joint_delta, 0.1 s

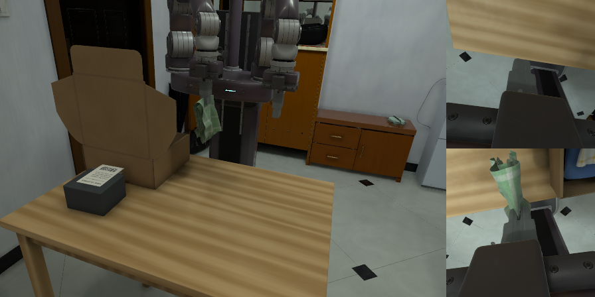R joints -40 4 49 74 0 53 40, 364 72 261, -1 -1 -100, 0 -100 1, 2. L joints 19 1 34 106 0 40 -19, 366 304 252, 0 -1 -100, 0 -100 1, 0. Torso joints 752. Base. Camera 1224 456 510, -86 -32 -41, -36 93 4

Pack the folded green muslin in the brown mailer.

R502497501502501498498498 L498499500501499500502501 B500453500
